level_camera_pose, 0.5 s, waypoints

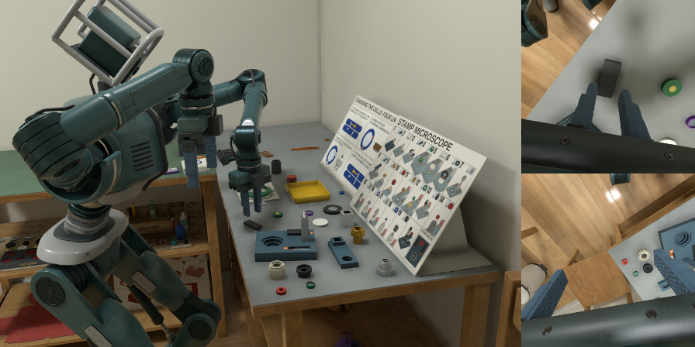R -132 328 952, 0 100 -1, 20 1 98, 110. L -54 562 1286, 1 100 0, 78 -1 62, 28. Base. Camera 616, -2 33 94, 100 5 0
R467582488500600499520501598110 L487640572501600500578499562028 B500500500

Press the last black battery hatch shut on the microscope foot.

L486649572500600500578500562036
